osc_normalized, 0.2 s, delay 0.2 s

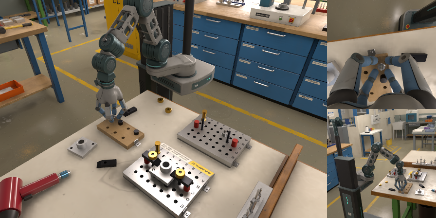R 80 -500 44, 0 0 -100, 73 69 0, 33, tips 0 -26 157, 26 0 157, 0 26 157, -25 0 157. Base. Camera 838 -917 703, -57 56 -60, 70 72 0

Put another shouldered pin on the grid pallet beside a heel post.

[0.000, 0.000, 0.000, 0.000, 0.000, 0.000, 0.66, 0.000, 0.031, 0.000, -0.034, 0.000, 0.000, 0.000, -0.032, 0.000, 0.032, 0.000, 0.000, 0.000, 0.000, 0.000]
